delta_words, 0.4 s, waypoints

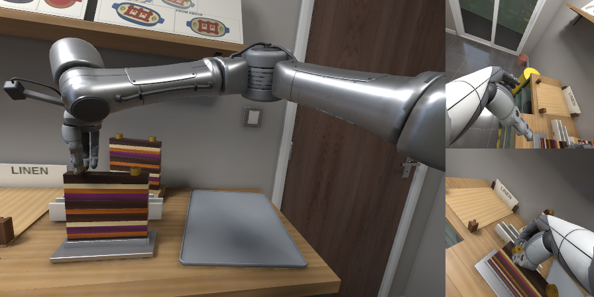R -311 172 462, 0 100 0, -49 0 87, 16, tips 16 35 134, 25 67 135, 6 67 135, -11 62 131. L -370 15 163, -12 59 80, 86 -33 38, 104, tips 9 10 133, 25 -112 135, 7 -113 135, -11 -113 131. Base. Camera 386, 2 21 98, 100 -9 0

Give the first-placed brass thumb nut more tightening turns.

R left 1 away 1 cw 18 close 15t502521493i499486496m500493498r500501500 L right 0 tipaway 0 B500500500
